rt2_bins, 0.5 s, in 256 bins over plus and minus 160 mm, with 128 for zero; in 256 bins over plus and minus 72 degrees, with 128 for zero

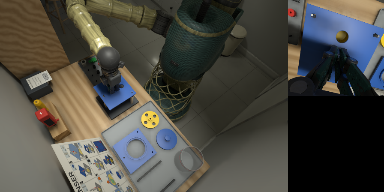R 632 -132 152, -1 1 -100, 27 96 0, 7. Camera 916 192 879, -42 -22 -88, -60 80 9

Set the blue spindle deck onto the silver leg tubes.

0 128 128 120 128 128 128 255
